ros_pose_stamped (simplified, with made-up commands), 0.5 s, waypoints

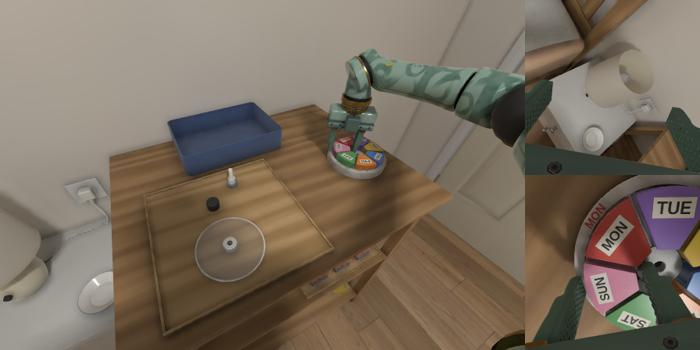R 593 -465 841, -1 0 -100, -60 -80 0, 55. L 399 459 1166, 70 29 -66, 65 -63 42, 110. Base. Head -25 43. Camera 213 -35 1222, 66 -31 -68, -42 -91 0
right_pose: {position: {x: 0.5926, y: -0.4646, z: 0.8411}, orientation: {x: 0.949, y: -0.316, z: -0.003, w: 0.001}}
right_gripper: {position: 0.0549}
left_pose: {position: {x: 0.3993, y: 0.4594, z: 1.1657}, orientation: {x: 0.804, y: 0.428, z: 0.411, w: 0.041}}
left_gripper: {position: 0.1100}
base: {forward: 0.0000, left: 0.0000, turn_left: 0.000}
head: {pan: -0.437, tilt: 0.749}

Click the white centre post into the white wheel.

right_pose: {position: {x: 0.5959, y: -0.4405, z: 0.8823}, orientation: {x: 0.958, y: -0.283, z: 0.050, w: -0.002}}
left_pose: {position: {x: 0.3994, y: 0.4595, z: 1.1656}, orientation: {x: 0.804, y: 0.428, z: 0.412, w: 0.041}}
base: {forward: 0.0001, left: 0.0000, turn_left: 0.000}
